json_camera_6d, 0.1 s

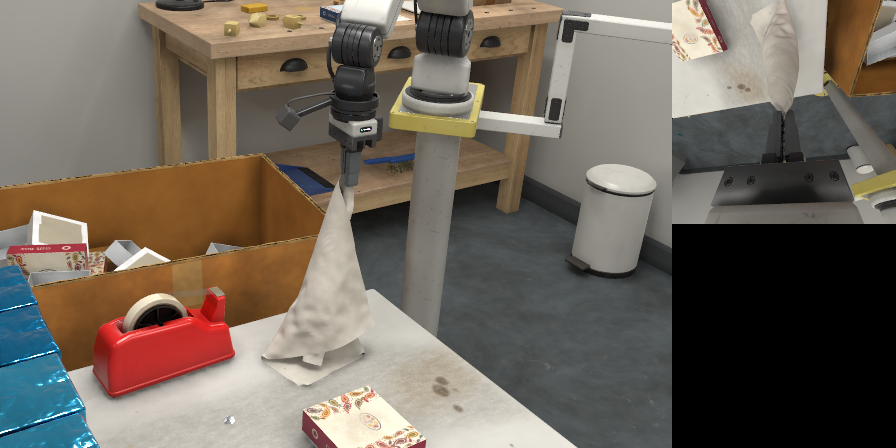R 20 -69 1186, -5 90 44, -48 -40 78, 2. Camera 1497, 5 -90 -44
{"arm": {"position": [0.020, -0.069, 1.186], "rotation": [-0.874, 0.176, -0.453, -0.484, -0.404, 0.776], "gripper": 0.002}}

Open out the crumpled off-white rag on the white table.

{"arm": {"position": [0.008, -0.093, 1.131], "rotation": [-0.874, 0.175, -0.453, -0.484, -0.404, 0.776], "gripper": 0.001}}
